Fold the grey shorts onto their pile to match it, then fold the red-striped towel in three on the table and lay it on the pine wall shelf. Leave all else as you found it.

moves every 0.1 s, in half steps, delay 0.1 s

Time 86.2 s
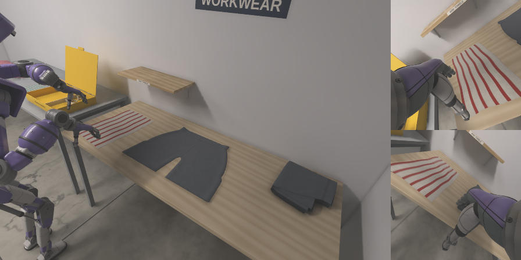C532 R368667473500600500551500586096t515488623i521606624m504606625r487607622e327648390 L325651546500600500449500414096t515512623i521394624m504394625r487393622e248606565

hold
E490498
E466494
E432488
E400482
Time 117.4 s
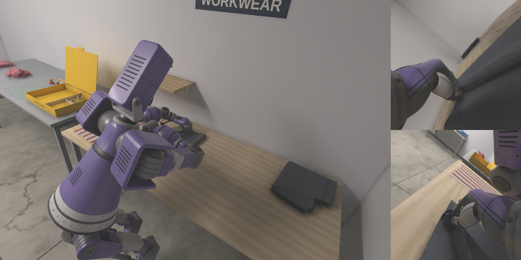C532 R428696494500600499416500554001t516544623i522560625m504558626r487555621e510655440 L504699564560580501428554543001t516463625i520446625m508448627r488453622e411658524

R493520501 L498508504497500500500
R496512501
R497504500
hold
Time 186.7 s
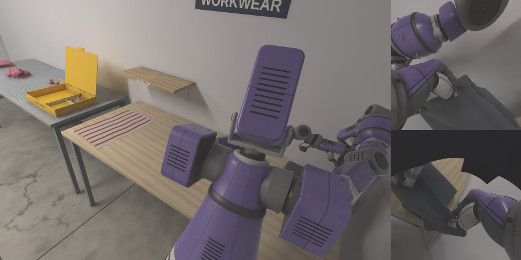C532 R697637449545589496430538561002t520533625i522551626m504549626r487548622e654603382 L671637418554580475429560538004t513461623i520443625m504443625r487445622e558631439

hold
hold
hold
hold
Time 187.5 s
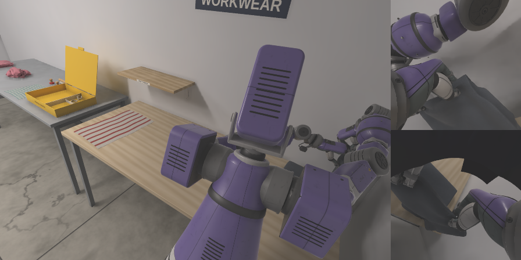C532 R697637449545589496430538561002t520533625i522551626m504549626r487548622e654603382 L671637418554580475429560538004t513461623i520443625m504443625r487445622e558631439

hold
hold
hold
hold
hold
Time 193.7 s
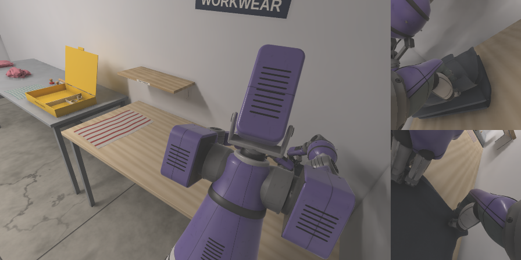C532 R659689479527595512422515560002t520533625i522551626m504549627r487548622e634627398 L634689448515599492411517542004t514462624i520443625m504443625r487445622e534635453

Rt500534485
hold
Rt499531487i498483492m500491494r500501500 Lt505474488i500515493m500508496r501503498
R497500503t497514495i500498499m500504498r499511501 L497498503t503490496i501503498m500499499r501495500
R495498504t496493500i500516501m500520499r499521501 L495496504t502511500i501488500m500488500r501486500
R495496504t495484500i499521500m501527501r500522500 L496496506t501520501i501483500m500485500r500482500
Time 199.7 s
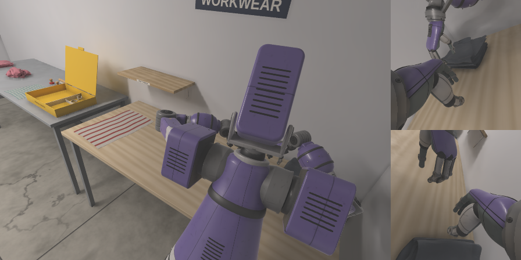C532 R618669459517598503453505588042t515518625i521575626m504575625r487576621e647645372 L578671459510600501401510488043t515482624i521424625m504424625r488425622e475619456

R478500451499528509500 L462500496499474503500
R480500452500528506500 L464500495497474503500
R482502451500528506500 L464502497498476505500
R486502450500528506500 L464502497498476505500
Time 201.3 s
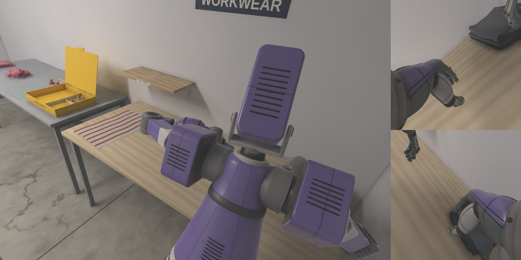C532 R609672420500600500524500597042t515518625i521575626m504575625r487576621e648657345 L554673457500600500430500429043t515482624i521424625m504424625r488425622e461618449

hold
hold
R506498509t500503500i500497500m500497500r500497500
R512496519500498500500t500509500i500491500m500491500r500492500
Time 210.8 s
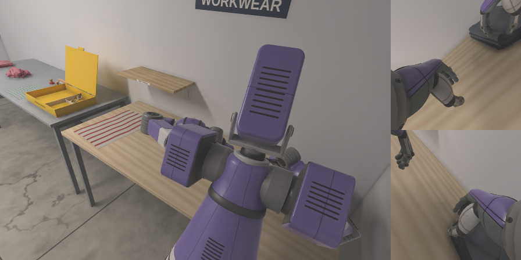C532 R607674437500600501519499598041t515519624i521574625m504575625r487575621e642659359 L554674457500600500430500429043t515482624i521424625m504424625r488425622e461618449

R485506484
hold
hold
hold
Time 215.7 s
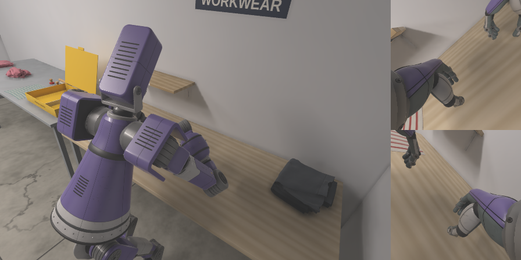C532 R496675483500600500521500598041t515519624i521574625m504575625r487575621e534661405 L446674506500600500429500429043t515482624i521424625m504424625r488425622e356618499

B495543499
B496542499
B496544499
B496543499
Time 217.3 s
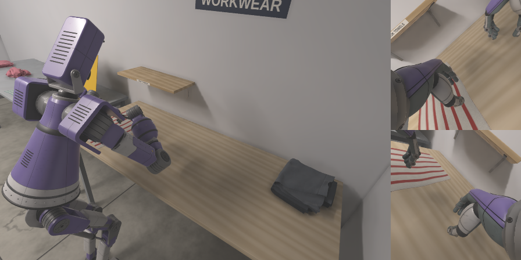C532 R431675513500600500522500598041t515519624i521574625m504575625r487575621e467661435 L381674537500600500429500430043t515482624i521424625m504424625r488425622e289618531

B496538500
B496537499
B496535499
B497534499
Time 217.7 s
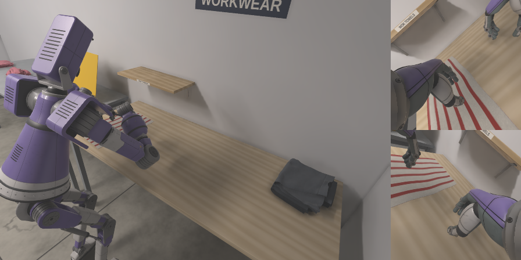C532 R419675519500600500522500598041t515519624i521574625m504575625r487575621e456661440 L369674543500600500428500430043t515482624i521424625m504424625r488425622e278618536

B497534500
B497533500
B496533500
B496531499
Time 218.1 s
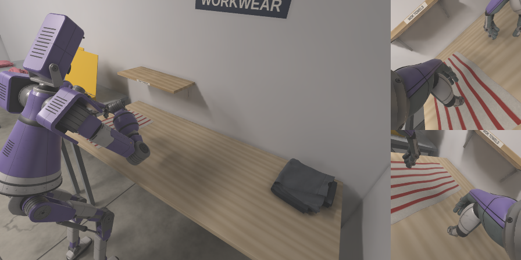C532 R406675525500600500522500598041t515519624i521574625m504575625r487575621e443661447 L356674549500600500428500430043t515482624i521424625m504424625r488425622e265618542

B497530499
B497528499
B497527500
B497526500
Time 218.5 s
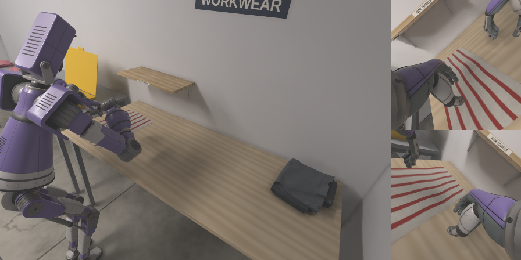C532 R395675530500600500522500597041t515519624i521574625m504575625r487575621e431661452 L345674554500600500428500430043t515482624i521424625m504424625r488425622e254618548

B498525500
B498525499
B498523499
B497522500
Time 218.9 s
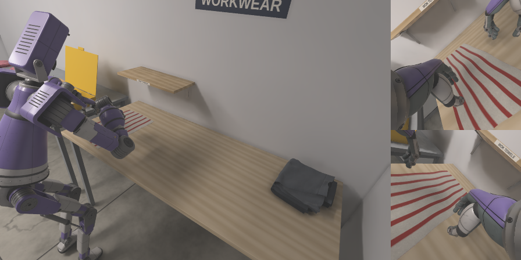C532 R386675535500600500523500597041t515519624i521574625m504575625r487575621e422661456 L336674559500600500428500430043t515482624i521424625m504424625r488425622e244618553

B497520500
B498518500
B499517500
B499517500
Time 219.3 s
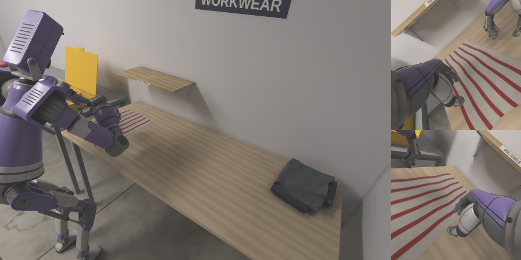C532 R378675538500600500523500597041t515519624i521574625m504575625r487575621e414661460 L328674562500600500428500430043t515482624i521424625m504424625r488425622e237618556

B498515499
B498513499
B499512500
B499511500
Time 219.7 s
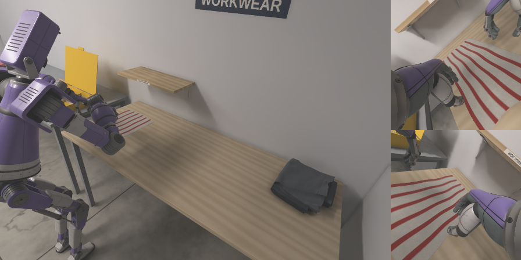C532 R373675541500600500523500597041t515519624i521574625m504575625r487575621e408661463 L323674565500600500428500431043t515482624i521424625m504424625r488425622e231618559

B499509500
B499507500
B499506500
B499505500
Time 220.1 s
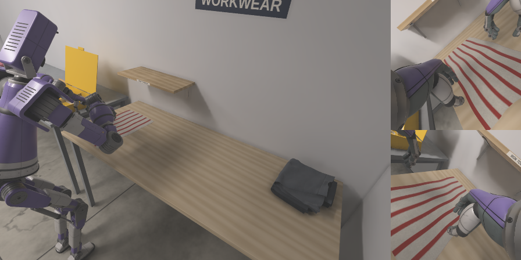C532 R369675543500600500523500597041t515519624i521574625m504575625r487575621e405661464 L320674566500600500428500431043t515482624i521424625m504424625r488425622e227618561

hold
B500501500
hold
hold
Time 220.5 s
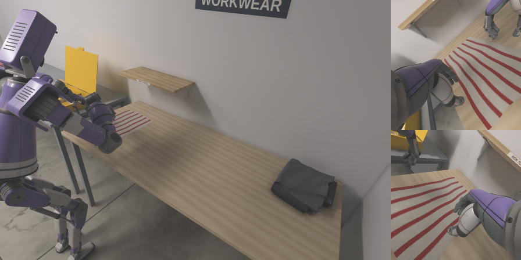C532 R368675543500600500523500597041t515519624i521574625m504575625r487575621e403661465 L319674567500600500428500431043t515482624i521424625m504424625r488425622e226618561

hold
R496506491500504500500t500502500i500498500m500498500r500498500 L504508494t500497500i500502500m500502500r500503500
R493514479500506500500t500503500m500499500 L509516485500498500500i500501500m500501500
R488524468500510500500t500509499i500495499m500497499 L511526475t501490499i500505500m500503500
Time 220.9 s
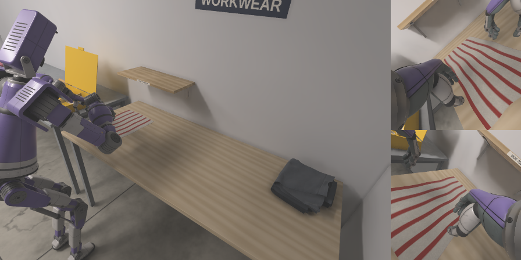C532 R368676542500600500524500597039t515520624i521573625m504574625r487574621e403661464 L319675566500600500428500430041t515481624i521425625m504425625r488426622e226619562

R485532461500514500500t500501500i500499500m500499500 L512536468500496500500t499500500i500499500m500499500
R477544453500518500500t500505500i500497500m500497500 L510548463500496500500t500493499i500504500m500503500
R474554446500522500500t499497501i500502501m500500501 L507558457500496500500t499503500i500500501m500501500
R474558446500522500500 L499562457500496500500i500501500m500502500
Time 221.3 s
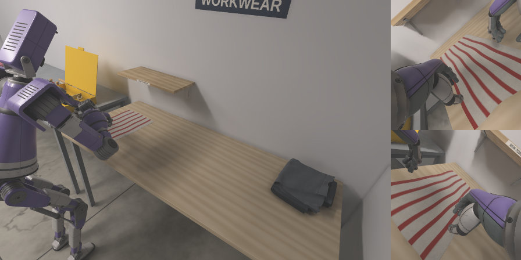C532 R364684533500600500535500594031t515525624i521570625m504571625r487573621e400665457 L321683559500600500430500429033t515475624i521428625m504427625r488427622e231625563

R473560449500520500500m500501500 L490564458502496499500t500504501
R476554460500512500500t500498500 L485556465
R480546469e490506467 L483548470500498500500e497520488
R486536478 L484536479
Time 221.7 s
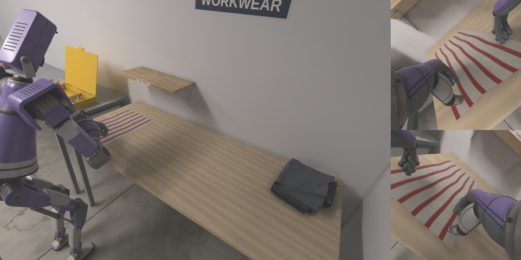C532 R359695523500600501546500589036t515522625i521572626m504572625r487573621e394671447 L319695551500600500432500427036t515479625i521428625m504428625r488427622e233634561

R490528487 L489526485
R495516493 L494514492
hold
hold
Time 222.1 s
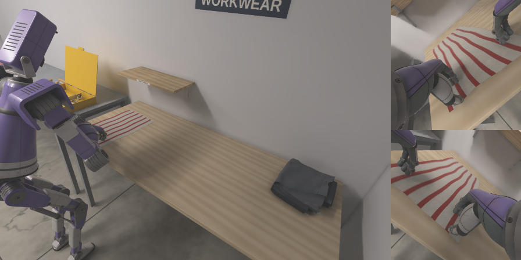C532 R357700521500600501545500589036t515521625i521572626m504572625r487573621e394671442 L317700548500600500432500427036t515479625i521428625m504428625r488427622e232636559

hold
R500502500 L500502500
R497508499 L501508502
R497514499 L501514502
R499516498 L501516502
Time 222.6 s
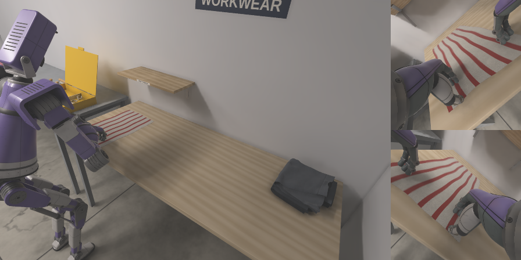C532 R357701521500600500545500589036t515521625i521572626m504572625r487573621e394671442 L318701549500600500432500427036t515479625i521428625m504428625r488427622e232636559

R499514498 L501516502
R499514498 L501516502
R500512500 L501512502
R500510500 L498510501
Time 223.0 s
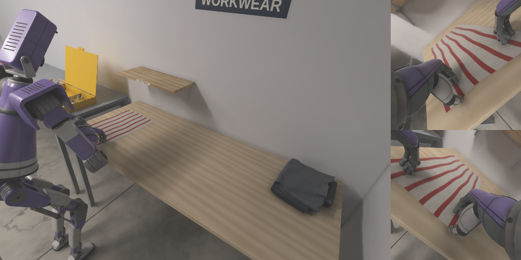C532 R357704520500600501545500589036t515521625i521572626m504572625r487573621e393671441 L318704549500600500432500427036t515479625i521428625m504428625r488427622e232637559

R500510500
R502508499 L498508501
R502506499497500499500t501501500 L499506503
Ri501501500m500501500 Li500500501m500499501
hold
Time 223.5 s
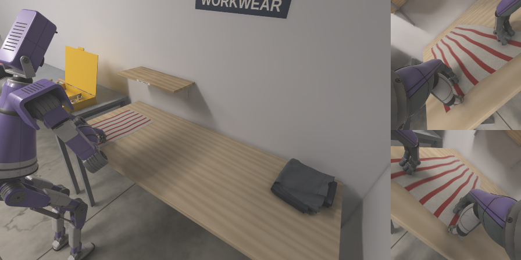C532 R357704520500600500545500589036t515521624i521572626m504572625r487573621e393671441 L318704549500600500432500427036t515479625i521428625m504428625r488427622e232637559

L498504501
R500504500 Lt501499499i500499500
L498506501
Rt500501500 Lt500500499i500498500
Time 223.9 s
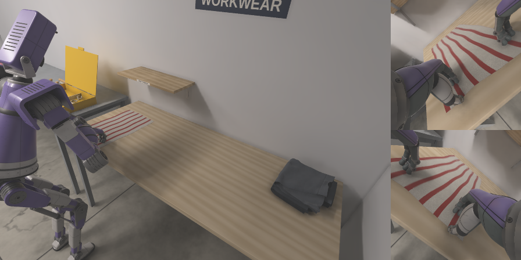C532 R357704520500600500545500589036t515521624i521572625m504572625r487573621e393671441 L318704549501600500432501427035t516478624i521429625m504428625r488427622e232637559

Ri500501500 Lt500501500
R500506500
Rm500500501 Lm500498500
Rt500501500
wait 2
Rt500506500i500496500m500495500r500495500 L501506502t500496500i500504500m500504500r500506500
R502506504 L502506504i500505500
R504504505i500495500m500495500r500495500 L502506505m500504500r500506500
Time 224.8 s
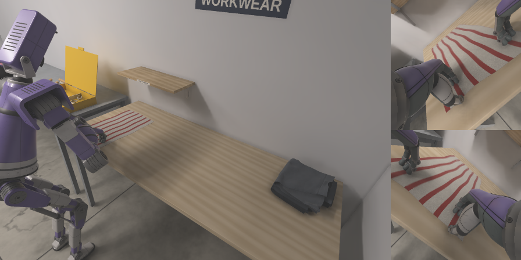C532 R357704520500600500545500589034t515522625i521571625m504570625r487570621e393671441 L318704549501600501432501427033t515478624i521430625m504429625r488430622e232637558

R504506505t500507500i500496500m500495500r500495500 L502506504t500497500i500505500m500504500r500506500
R504504505i500496500m500495500r500495500 L500506504t500497500i500505500m500504500r500506500
R504506505t500507499i500495500m500495500r500495500 L500506504i500505500m500504500r500506500
R505506507t500508499i500495500m500495500r500495500 L501506506t499497500i500505500m500504500r500506500
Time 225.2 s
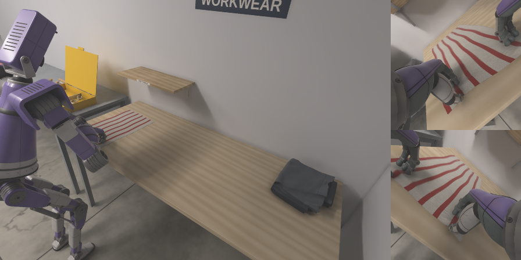C532 R357704521500600500545500589025t515525625i521565625m504564625r487564621e393671441 L319704550501600501432501427025t516474624i521434625m504434625r488438622e233637559

R505504507t500508499i500495500m500495500r500495500 L502506505t499496500i500505500m500504500r500506500
R505504507i500495500m500495500r500495500 L502506505i500505500m500504500r500506500
R504504505t500505500i500495500m500495500r500495500 L500506504t500496500i500505500m500504500r500506499
R504504505t500505500i500495500m500495500r500495500 L500506504t500496500i500505500m500504500r500506499
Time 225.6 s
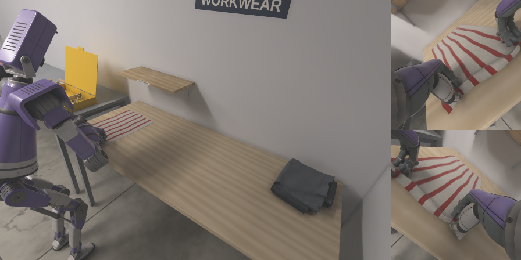C532 R358704522500600500545500589012t515531624i521559625m504558625r487558622e393671442 L320704551501600500432501427016t515470624i521440625m504439625r488445622e233637559

R506506504t500505500i500495500m500495500r500495500 L500506504t500496500i500505500m500504500r500506500
Rt500506500i500495500m500495500r500495500 L500506504t500496500i500506500m500504500r500505500
Rt500508499i500495500m500495500r500495500 Lt500496500i500506500m500504500
R503506501t499509499i500494499m500495500r500495500 Lt500496500i500506499m500505500
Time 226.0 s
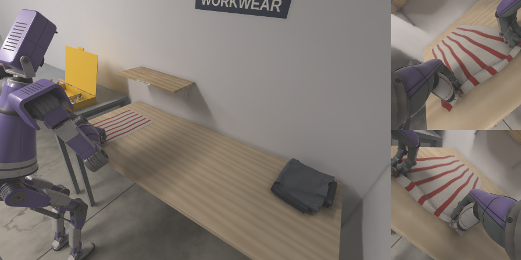C532 R358704523500600500545500589005t516533626i521554626m504552626r487552622e393671442 L320704552501600501432501427006t515466624i521446626m504444625r487452622e233637559

Rt499510499i500494499m500495500r500496500 Lt500495500i500507498m500505500
R503504501t499508499i499494498 Lt500494500i500503499m500505500
Rt501518494i498491496m500495497 Lt500494500i499501500m500505500
Rt502530488i498484493m501491495 L498508501t500497499i499502499m500501499
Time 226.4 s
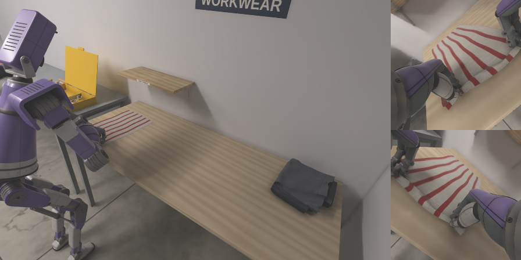C532 R359704523500600500545500589000t516535626i521551626m504549626r487547622e393671443 L320704552501600500432501427000t515464625i522448626m504449626r487453621e234637559

Rt504538482i498479491m501489494 Lt501485495i499510497m500504498
Lt503473489i498517493m501508496
Rt503531484i494482491 Lt504465484i497521491m501511495
Ri497482491 Lm501510495
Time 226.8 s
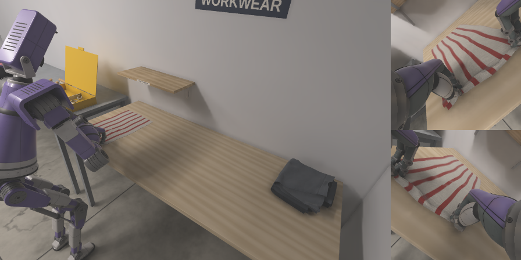C532 R359704523500600500545500589000t516545624i521549625m505549626r487547622e393671442 L320704552500600500432500427000t515463625i525450626m504450625r487453621e234637559

hold
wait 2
R503498503 L499500503
R505490507 L499494503
R507480510 L501482506
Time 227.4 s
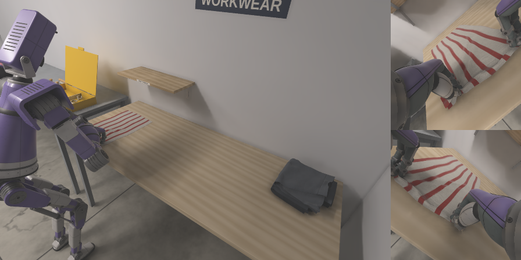C532 R359704523500600500545500589000t515545623i522550626m505549626r487547622e394671443 L320704552500600500432500427000t514462625i523450626m505451625r487453621e234637559

R507470512 L501472506499500503500m500510495
R509466511498500501500 L503466507497500503500
R509466511496500502500 L508466509497500503500
R506474508495500502500 L507474510497500503500t505466483i496520490
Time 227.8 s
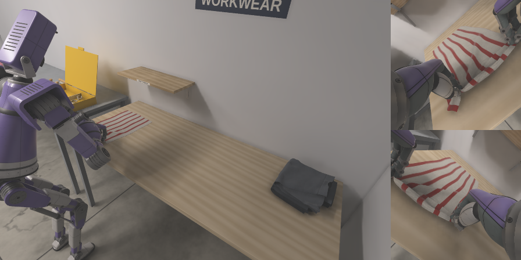C532 R360698525500600499546501589000t515545623i522550626m505549626r487547622e394671446 L320699553499600499432499427000t514462625i523450626m502452625r488453621e234635561

R505480507 L506480508
R502490504 L504488505498502501500t505466484
hold
hold
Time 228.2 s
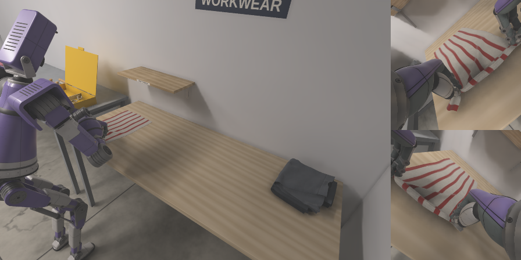C532 R361694527499600497546503589000t515545623i522550626m505549626r487547622e395670450 L322694555497600498432496427000t514461625i522449626m502452625r488453621e235633562

hold
R503494503498500501500 L502494504
R506486508 L506486508498500501500
R511478515496500502500 L509478516497500503500
R513474519495500502500 L513474520495500504500
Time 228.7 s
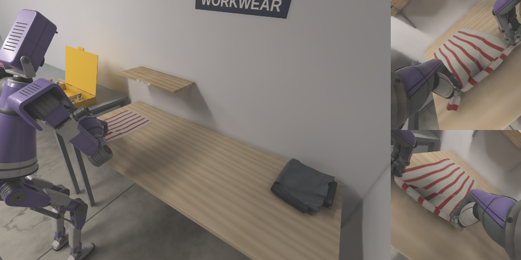C532 R362692527498600496545504589000t515545623i522550626m505549626r487547622e395670451 L322693555497600497432496427000t514461625i522449626m502452625r488453621e235632563

R518470527493500503500e511486541 L518472525493498505500
R523468532491500504500 L523468532494498507500
R527470536492500506500 L528470538492500508500e531476521
R529476540490500507500 L529476542492502508500
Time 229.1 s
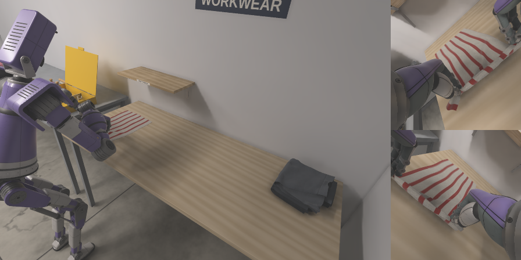C532 R366686532496600491545509589000t515545623i522550626m505549626r487547622e397667459 L325687560493600493432490427000t514461625i522449626m502452625r488453621e239629566

R532482543489500505500 L532480543492500508500
R531486545489500505500 L532486543491500508500
R533492545489500505500 L533494545491500508500
R530500544490500507500 L533500545491500508500
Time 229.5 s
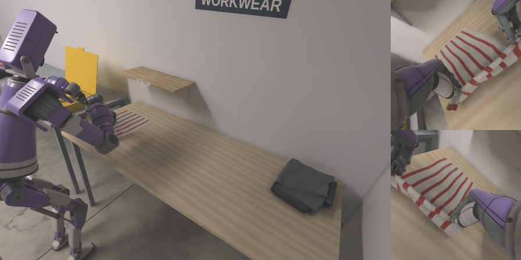C532 R372682541492598484545518587000t515545623i522550626m505549626r487547622e398664469 L332682569487598487433481428000t514461625i522449626m502452625r488453621e246625569

R532512543490500507500 L532512543491500508500
R530520544489500505500 L532520543492500508500
R531528541489500505500 L529528542492500508500e547502508
R529532540489500505500 L529532540491500508500
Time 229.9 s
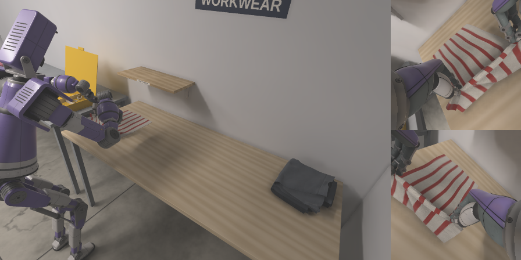C532 R378684550487596475544528586000t515545623i522550626m505549626r487547622e398661476 L338684578481596480434472430000t514461625i522449626m502451625r488453621e256626572

R527534536492500506500 L525534537491500508500
R524534535492500506500 L526536534492500508500
R523538532491500504500 L523538532494500507500
R521540528493500503500 L521540528494500507500
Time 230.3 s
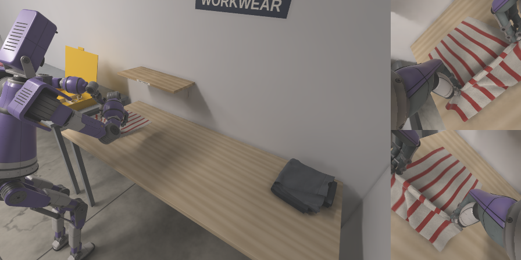C532 R384691558483593468542536583000t515545623i522551626m505549626r487547622e396658482 L344691585475593473436463432000t514461625i522449626m502451625r488453621e266627572

R517538523493500503500 L517540523493500505500
R515534520495500502500 L514536518495500504500
R510526513496500502500 L510526513497500503500
R506520508498500501500 L506518508499500503500
